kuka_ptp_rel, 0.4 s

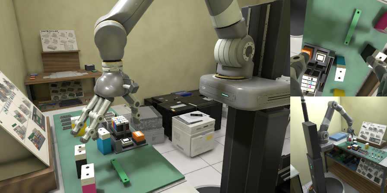R joints -10 26 -5 112 -10 49 -32, 553 57 135, 0 0 -100, 92 39 0, 134, tips 0 -80 176, 30 123 158, 0 77 178, -30 125 157. Torso joints 778. Camera 650 628 394, -31 -91 -28, -94 33 -3

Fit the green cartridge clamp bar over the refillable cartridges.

PTP_REL {A1 3.71, A2 3.06, A3 10.02, A4 -2.48, A5 -6.94, A6 -0.63, A7 -30.70}
GRIP(134.1)
